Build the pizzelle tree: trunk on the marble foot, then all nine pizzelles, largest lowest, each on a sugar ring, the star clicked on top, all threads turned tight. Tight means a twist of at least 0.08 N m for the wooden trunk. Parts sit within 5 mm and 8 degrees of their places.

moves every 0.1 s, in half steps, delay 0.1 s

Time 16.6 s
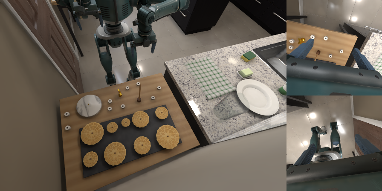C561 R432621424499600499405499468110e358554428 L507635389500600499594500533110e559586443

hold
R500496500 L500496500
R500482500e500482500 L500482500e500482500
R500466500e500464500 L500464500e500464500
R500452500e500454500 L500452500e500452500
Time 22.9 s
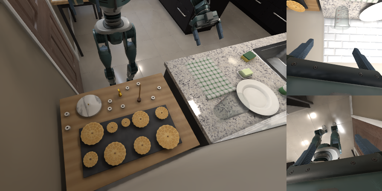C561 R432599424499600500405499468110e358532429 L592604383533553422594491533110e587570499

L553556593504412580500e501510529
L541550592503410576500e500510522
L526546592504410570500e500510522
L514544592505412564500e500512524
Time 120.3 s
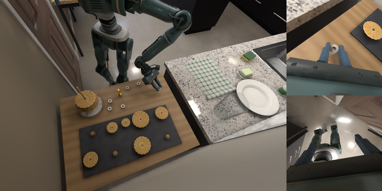C561 R378599446499600500412499548110e331532503 L537676354561564454439500420024e554589399

L409444451500532500500
L402448460500532500500
L397450467500530500500
L394450471500532500500
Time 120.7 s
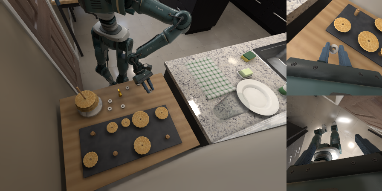C561 R378599446499600500412499548110e332532503 L519664343549565441423500436024e553591397

L394450475500532500500e477534473
L396452479498532500500e471532469
L391452481498532500500
L391454483500532500500
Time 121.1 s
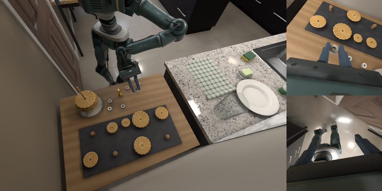C561 R378599446499600500412499548110e332532503 L497654338534564431410500456024e548598392

L389454485502532500500
L391454487500532502500
L391456489500532502500
L388456491500532500500
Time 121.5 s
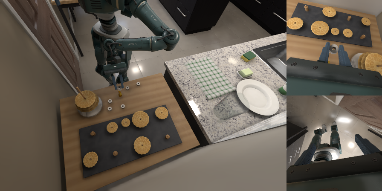C561 R378599446499600500412499548110e332532503 L474644335518564426403501477024e539606384

L388456493500532500500
L388456495500530500500
L388458495500532502500
L390460497500532502500
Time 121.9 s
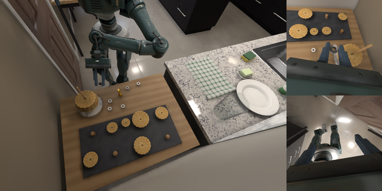C561 R378599446499600500412499548110e332532503 L451635333501564423400501500024e525611375

L408466499500526500500
L430476501500520500500
L462486500
L486496499500504502500
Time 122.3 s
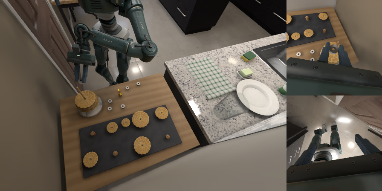C561 R378599446499600500412499548110e332532503 L431628333486564425402501519024e511612369

hold
L502500500
L500500498
L498500482
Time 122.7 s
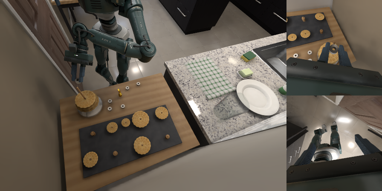C561 R378599446499600500412499548110e332532503 L430627333484564425402500520024e510612369

L494502463
L494502463
L496504476
L499514490
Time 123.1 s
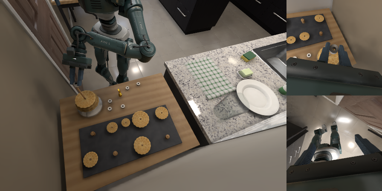C561 R378599446499600500412499548110e331532503 L429627327485564425402500520024e510611368

L500530498
L502552500
L502568498
L502586500
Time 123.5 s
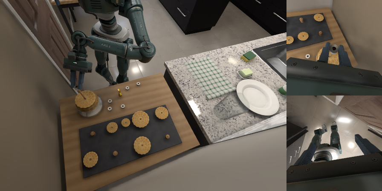C561 R378599446499600500412499548110e331532503 L428633326484564425402500520024e510614369

L502594500
L502590500
L502574500
L502552500
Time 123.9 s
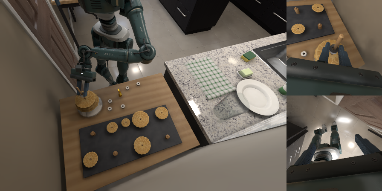C561 R378599446499600500412499548110e331532503 L428651326484564425402500521024e512620373

L502530500500500498510
L502512500
hold
hold
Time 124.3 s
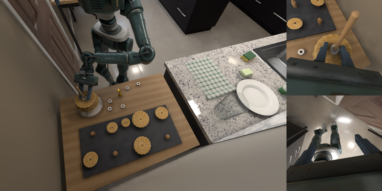C561 R378599446499600500412499548110e331532503 L429659326485564425402500521034e512623374

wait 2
L505488527
L515476550500500500540
L543468555502500500540
L570468539506500499540
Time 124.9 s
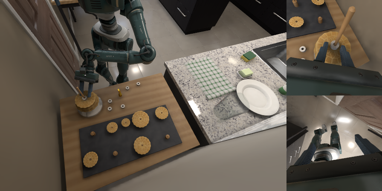C561 R378599446499600500412499548110e332532503 L430657331484564425402500521035e514622375

L594484509508500499540
L604502482508500499540
L606512465506498499540
L605518458506498499539
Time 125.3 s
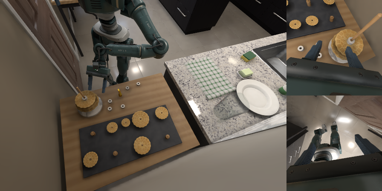C561 R378599446499600500412499548110e331532503 L448653334485568428402500521071e531613380

L601522454508500499500
L601524452508500499500
L600524448506500499500
L598528448506500499500
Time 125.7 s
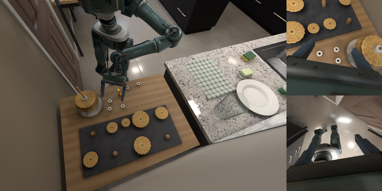C561 R378599446499600500412499548110e331532503 L469658325486572432402500520107e545601389

L596530447506500499500
L594530447508500499500
L594532445508500499500
L592532445506500499500
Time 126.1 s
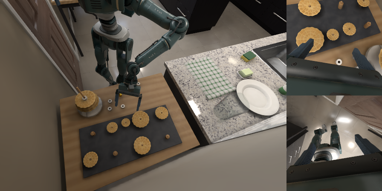C561 R378599446499600500412499548110e331532503 L489664314486576436402500521110e550594393

L575532455504500498500
L554528467504500498500
L528518483502500498500
hold
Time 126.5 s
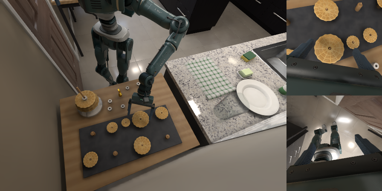C561 R378599446499600500412499548110e331532503 L504671304487579440402500521110e550595393

hold
hold
hold
L500526500
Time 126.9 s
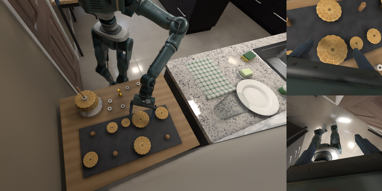C561 R378599446499600500412499548110e331532503 L506672304487579440402500521110e550595393

L498548502
L498546502
L500526500500500500484
L500512500
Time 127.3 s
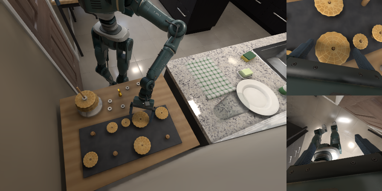C561 R378599446499600500412499548110e331532503 L506678304487579440402500521110e548599392

L500504500
hold
hold
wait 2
L496472502500502500500
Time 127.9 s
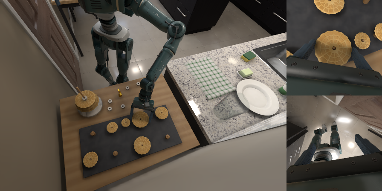C561 R378599446499600500412499548110e331532503 L505680304487579440402500521099e548599392

L488440503500508500500
L465416509500514500500
L440414516500520500500
L419416522500524500500
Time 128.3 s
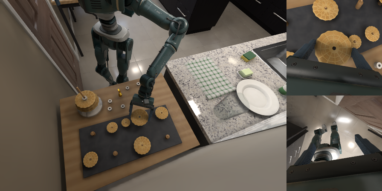C561 R378599446499600500412499548110e332532503 L502670305484579440403500526099e550595393

L411422525500526500500
L407430527500524500500
L405434527502524500500
L401438528502524502500
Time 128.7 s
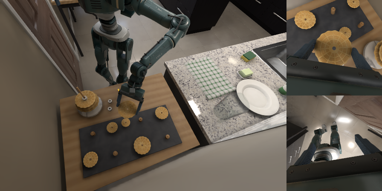C561 R378599446499600500412499548110e332532503 L485653310475579444409501542099e550593393

L399440528500526502500e477508472
L398444530500524500500e467514465
L396446530500524500500
L396452530502524500500
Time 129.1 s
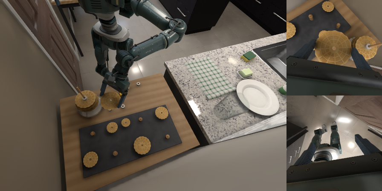C561 R378599446499600500412499548110e332532503 L464640316465579449418501558099e545595387

L394454529500524500500
L392458533500524502500
L394466533500524502500
L411486527500520502500
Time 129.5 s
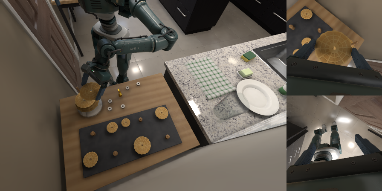C561 R378599446499600500412499548110e332532503 L443631322457579456429501571099e533600377

L434504519500516500500
L467510509
L490504503500504500500
hold
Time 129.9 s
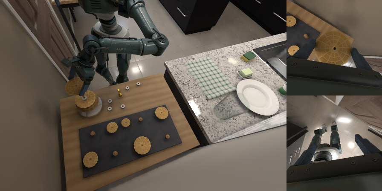C561 R378599446499600500412499548110e332532503 L428630327452579462438501578099e524603372

hold
L498502500
L498508502
L498518502
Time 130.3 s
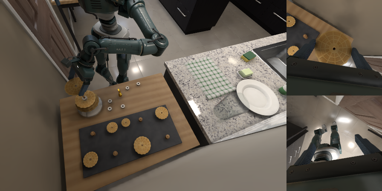C561 R378599446499600500412499548110e332532503 L428630327452579462439500579099e524603372

L500530500
L500548500
L500560500
L502574500
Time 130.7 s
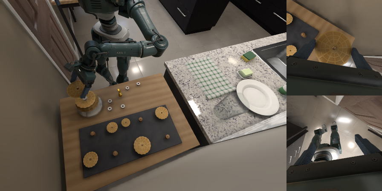C561 R378599446499600500412499548110e332532503 L428638327452579462439500579099e524605373

L502580500
L502578500
L502564498
L502546500
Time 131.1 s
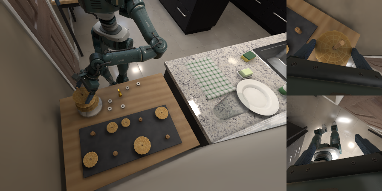C561 R378599446499600500412499548110e331532503 L428653327451579462439500579099e525610375

L502528500500498498511
hold
L500502498
hold
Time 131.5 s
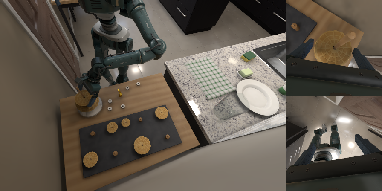C561 R378599446499600500412499548110e331532503 L428659327452579462438500579110e524613375

hold
hold
L504480504
L515464510498498502460
L543466516498494502460
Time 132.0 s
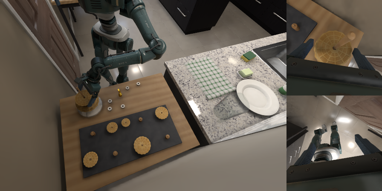C561 R378599446499600500412499548110e332532503 L428657327452579462438500579110e524612375

L570482525498490502460
L592494521496486504460
L603500514493484505460
L608506507494482503460
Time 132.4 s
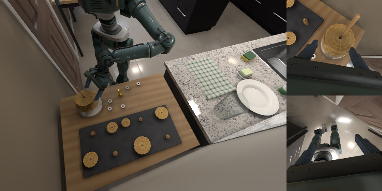C561 R378599446499600500412499548110e331532503 L441652331453577457433501574083e537606382

L608510503494482503468
L609516499496484504500
L607522499496484504500
L604528501494484503500
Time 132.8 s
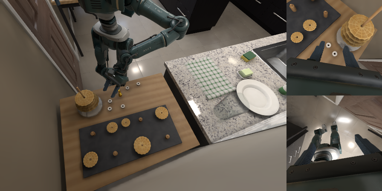C561 R378599446499600500412499548110e331532503 L464654332457574448424502565047e551592394

L602536506494484503500
L594546520494482503500
L583556537496482502500
L550558559496484504500
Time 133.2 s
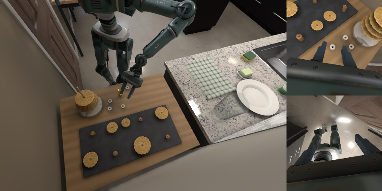C561 R378599446499600500412499548110e331532503 L485662334462570440417502555042e556581403

L518558576496484504500
L485552585494484503500
L467542583494484503500
L464532573496486504500
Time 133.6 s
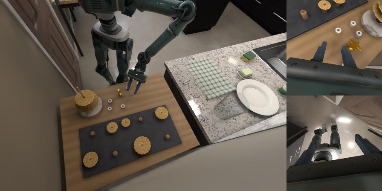C561 R378599446499600500412499548110e331532503 L490673348467567433411501545042e557583404

L470520553498488502500
L483512528
L493504509
hold
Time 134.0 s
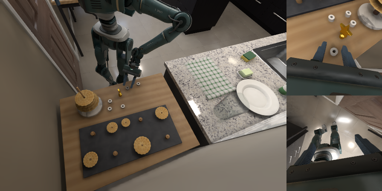C561 R378599446499600500412499548110e332532503 L484678360472565429407500537042e554591399

hold
L496506500
L492512499
L494520499
L498526500
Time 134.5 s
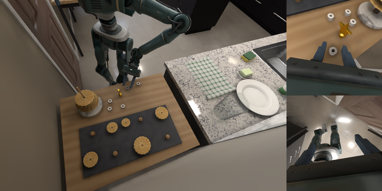C561 R378599446499600500412499548110e332532503 L483679360472565429407500537042e554592398

L500524500
L500518500498500500478
L500510500
L502506500500500500500
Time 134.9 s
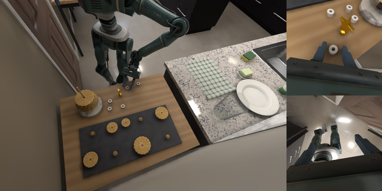C561 R378599446499600500412499548110e332532503 L483684360472564429407501537042e552596397

hold
hold
hold
hold
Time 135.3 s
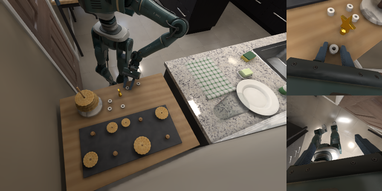C561 R378599446499600500412499548110e332532503 L483684360472564429407501537031e552596397

hold
hold
L501482494
L506466484500498500500
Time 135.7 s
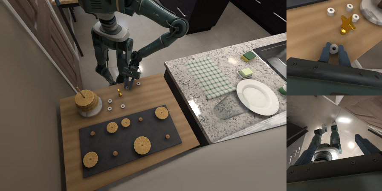C561 R378599446499600500412499548110e332532503 L483684360472564429407501537023e552596397

L516458457500496500500
L525460430500494502500
L527456410500492502500
L520450406500492500500
